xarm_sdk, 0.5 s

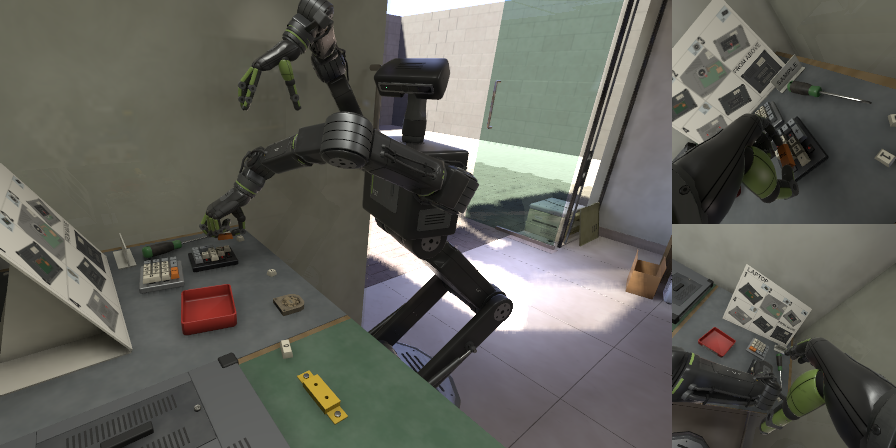R 427 32 400, 0 0 -100, 100 0 0, 96, tips 15 -12 123, 21 106 124, 4 106 125, -13 107 122, -28 104 102. L 547 -18 63, -1 0 -100, -100 0 1, 19, tips 17 -23 106, 17 -69 108, 7 -43 72, -10 -41 63, -21 -39 58. Base. Camera 607 889 456, -35 -86 -37, -93 36 4
right.set_servo_cartesian([426.9, 32.2, 399.9, -179.9, 0.1, 90.0])
right.set_gripper_position(850)
right.move_thumb(15.0, -12.0, 123.1)
right.move_index(21.1, 105.6, 124.2)
right.move_middle(4.0, 106.3, 125.3)
right.move_ring(-12.5, 106.7, 121.6)
right.move_little(-28.1, 104.4, 102.2)
left.set_servo_cartesian([546.9, -17.9, 63.3, 179.3, 0.2, -89.7])
left.set_gripper_position(165)
left.move_thumb(16.7, -22.8, 106.3)
left.move_index(16.9, -69.4, 107.6)
left.move_middle(6.6, -43.5, 71.7)
left.move_ring(-9.6, -40.9, 63.4)
left.move_little(-21.4, -39.0, 57.9)
base.move(0.0, 0.0, 0.0)

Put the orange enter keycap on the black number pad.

right.set_servo_cartesian([426.7, 32.4, 399.9, -179.9, 0.0, 90.0])
right.move_thumb(14.9, -12.0, 123.1)
left.set_servo_cartesian([556.0, -49.2, 62.0, 179.7, 0.2, -84.2])
left.set_gripper_position(152)
left.move_thumb(16.5, -23.4, 105.6)
left.move_index(16.9, -67.9, 107.0)
left.move_middle(6.5, -43.5, 71.6)
left.move_ring(-9.7, -40.9, 63.2)
left.move_little(-21.2, -39.0, 57.8)
base.move(0.0, 0.1, 0.0)
